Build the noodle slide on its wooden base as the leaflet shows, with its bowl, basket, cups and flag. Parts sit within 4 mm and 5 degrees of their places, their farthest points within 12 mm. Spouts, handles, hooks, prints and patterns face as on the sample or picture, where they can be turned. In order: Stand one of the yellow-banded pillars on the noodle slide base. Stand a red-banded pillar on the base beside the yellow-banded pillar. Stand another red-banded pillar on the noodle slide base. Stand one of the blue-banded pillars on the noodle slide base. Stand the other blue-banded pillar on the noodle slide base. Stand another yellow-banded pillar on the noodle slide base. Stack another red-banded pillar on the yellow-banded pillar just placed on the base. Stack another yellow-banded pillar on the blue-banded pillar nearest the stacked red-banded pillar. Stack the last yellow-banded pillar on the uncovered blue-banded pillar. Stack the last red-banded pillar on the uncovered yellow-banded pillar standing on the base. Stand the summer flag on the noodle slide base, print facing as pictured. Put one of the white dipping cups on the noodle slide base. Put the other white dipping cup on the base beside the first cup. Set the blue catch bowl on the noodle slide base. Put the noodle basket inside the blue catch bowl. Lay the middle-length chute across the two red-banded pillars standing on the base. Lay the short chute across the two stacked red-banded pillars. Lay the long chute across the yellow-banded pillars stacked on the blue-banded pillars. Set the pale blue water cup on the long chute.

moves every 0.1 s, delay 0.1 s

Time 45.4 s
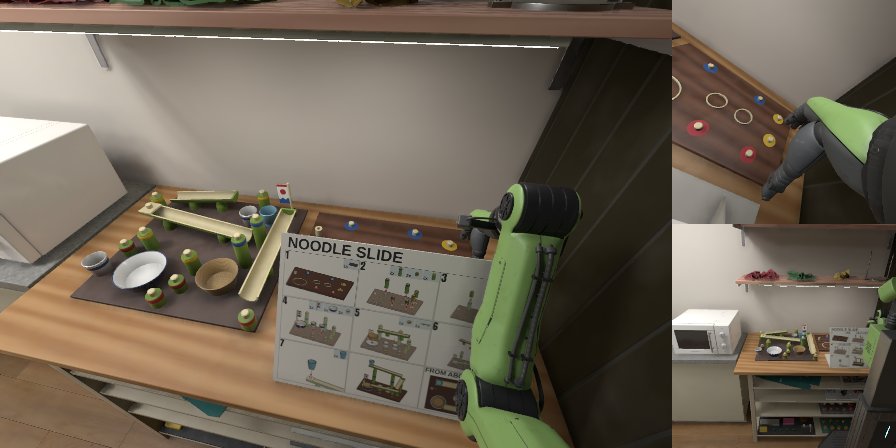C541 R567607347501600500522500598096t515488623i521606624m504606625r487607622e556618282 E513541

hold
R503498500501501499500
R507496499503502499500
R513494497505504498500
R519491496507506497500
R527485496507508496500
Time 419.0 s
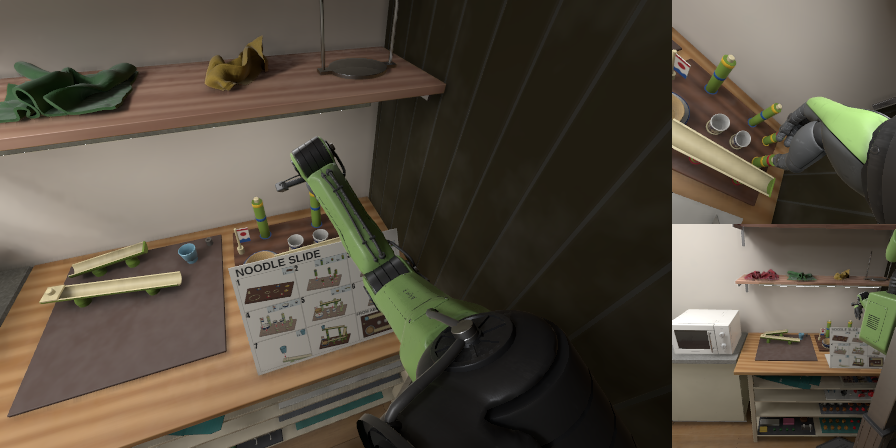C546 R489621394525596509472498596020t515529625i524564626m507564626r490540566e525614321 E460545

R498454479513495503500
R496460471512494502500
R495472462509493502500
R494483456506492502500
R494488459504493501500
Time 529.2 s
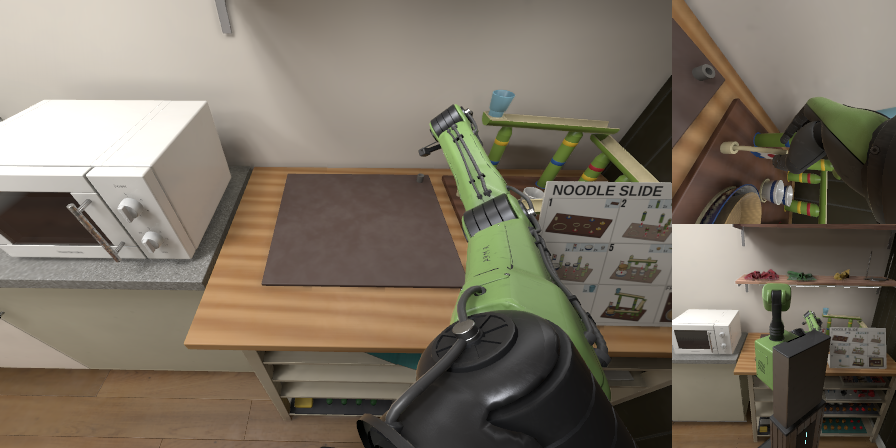C546 R596612422563577490523494597012t515528624i515565625m506544574r490540566e566585330 E460545

hold
hold
R501499501
R502499502500499500500
R501500503500498500500
R500500503
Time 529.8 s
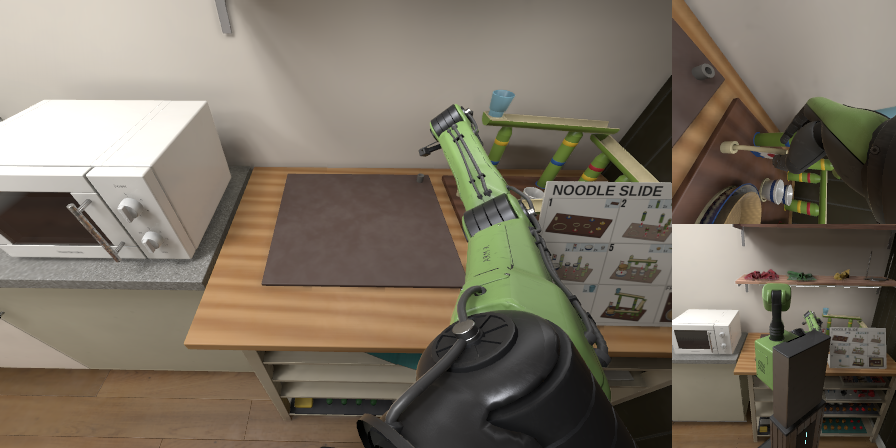C546 R596612423563577491522494597012t515528624i515565625m506544574r490540566e566585331 E460545

R500500503500498500500
R500500504500498500500
R500500504500498500500
R500499503500498500500
R500499503500498500500
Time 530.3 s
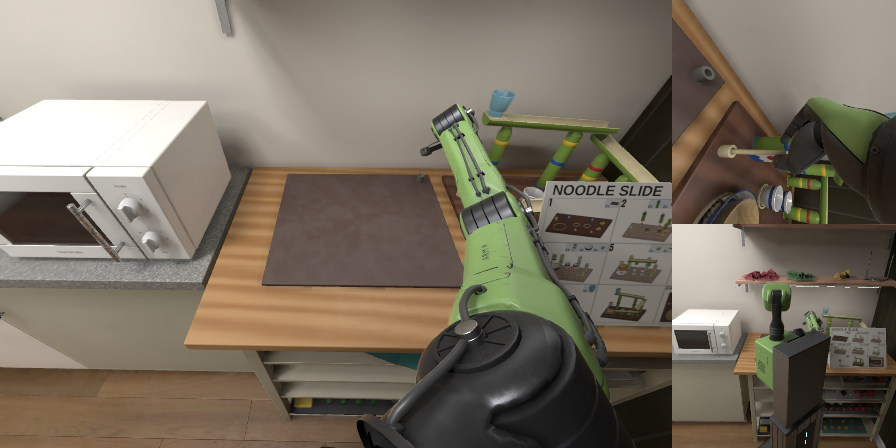C546 R596612425563577493518494598012t515528624i515565625m506544574r490540566e565584331 E460545

R500500504500498500500
R500500504501498500500
R499499503501498500500
R500499502
R500500501500499500500
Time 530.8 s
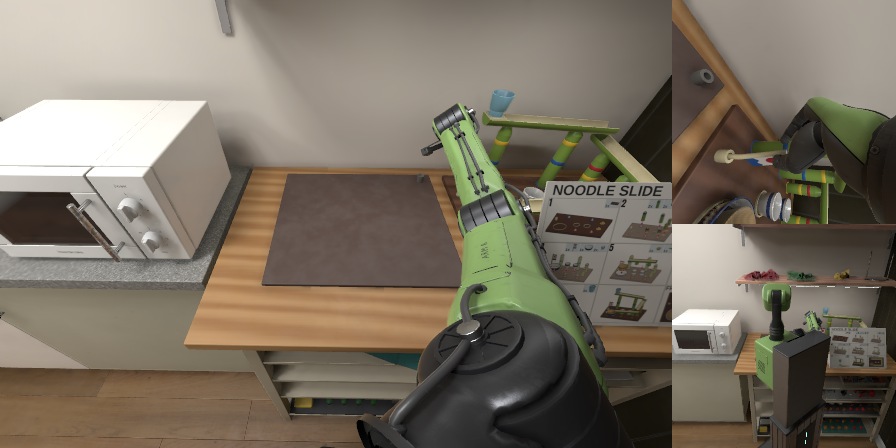C546 R596612427564577496515493599012t515528624i515565625m506544574r490540566e564584332 E460545

hold
hold
hold
R500499498
R500499497500501500500e501500499
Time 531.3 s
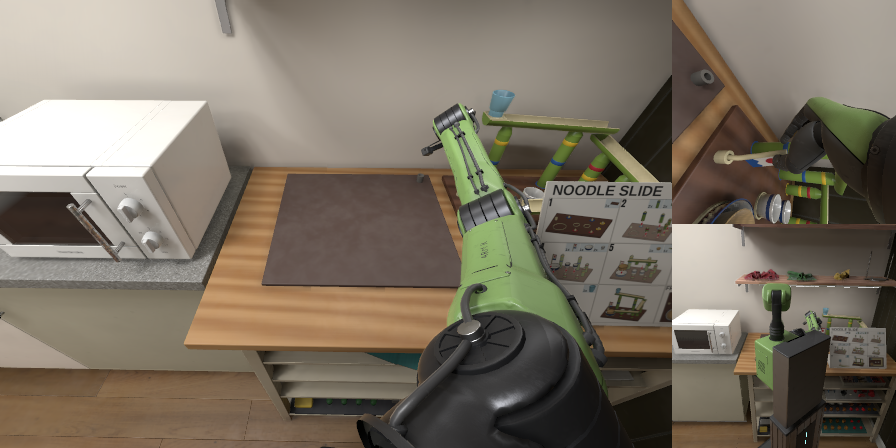C546 R596614427564577496514494599012t515528624i515565625m506544574r490540566e564584332 E460545

R500500497500502500500e502505500
R500501497
R500498497500502500500
R499499496
R500499497500501500500
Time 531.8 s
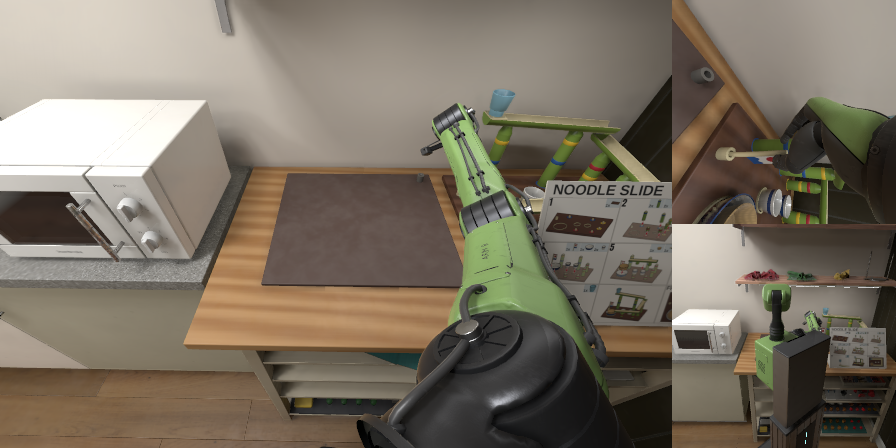C546 R596612425564577494517493598012t515528624i515565625m506544574r490540566e565584331 E460545

R500500497500501500500
R500501498500501500500
R500500498500501500500
hold
R499499498500501500500
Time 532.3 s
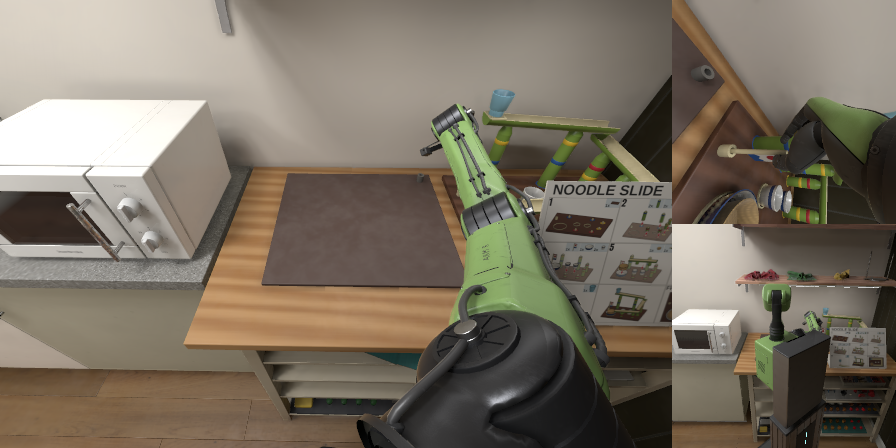C546 R596612424564577493519493598012t515528624i515565625m506544574r490540566e565585331 E460545

hold
R500500499
R500500499
hold
R500500499500501500500
